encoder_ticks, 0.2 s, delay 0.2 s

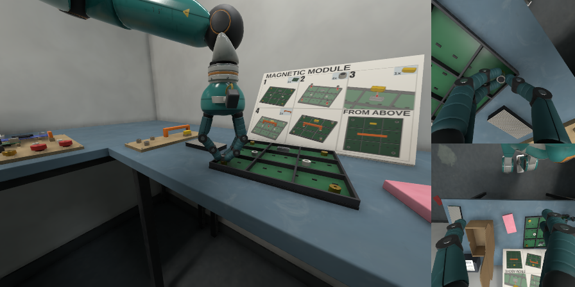R joints 143 77 -62 129 137 -101 3, 290 -150 1085, 0 0 -100, 0 100 0, 126, tips 0 -75 146, 12 74 147, -12 74 147. L joints 122 77 -97 123 -83 72 -162, 438 202 833, 0 0 -100, -62 78 -1, 5, tips 0 11 145, 12 -10 145, -12 -11 146. Torso joints 372. Base. Head 33 16. Camera 172 50 942, 81 52 -27, 54 -84 0
3679,2919,1345,3514,3602,894,2078,126,0,-75,146,12,74,147,-12,74,147,3440,2930,946,3447,1100,2870,205,5,0,11,145,12,-10,145,-12,-11,146,372,0,0,2048,2419,2226

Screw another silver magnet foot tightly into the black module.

3677,2920,1344,3516,3601,895,2078,126,0,-75,146,12,74,147,-12,74,147,3444,2925,940,3448,1099,2868,541,15,0,17,145,12,-16,146,-12,-17,146,373,0,0,2048,2417,2226
